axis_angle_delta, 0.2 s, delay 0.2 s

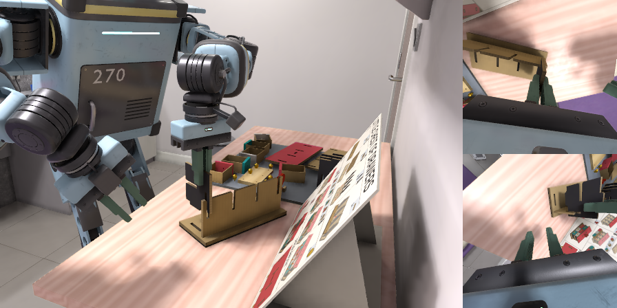R 528 -251 125, 5 57 -82, 8 81 57, 26. L 534 -93 137, 2 -1 -100, -13 -99 0, 5. Base. Camera 1037 -539 426, -65 68 -33, 72 70 3

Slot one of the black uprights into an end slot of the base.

right position: 0.0 0.0 0.0; rotation: -0.83 0.56 -0.01 0.1
left position: 0.0 0.0 -2.5; rotation: 0.21 0.97 -0.10 0.2; gripper: 0.0
base: 0.0 0.0 0.0
